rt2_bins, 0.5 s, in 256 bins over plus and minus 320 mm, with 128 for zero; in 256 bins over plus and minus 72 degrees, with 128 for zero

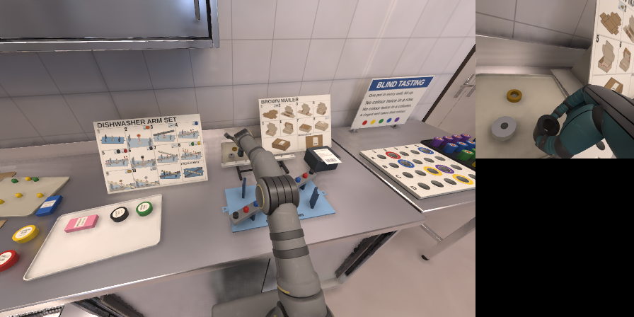R 729 -21 55, 33 26 -91, 64 -77 1, 13, tips 13 21 104, 13 56 105, 6 36 57. Base. Camera 26 142 565, 78 -16 -61, -20 -98 0

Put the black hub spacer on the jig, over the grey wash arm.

0 93 116 154 128 128 137 255 128 127 129 128 129 129 128 128 127 128 128 128
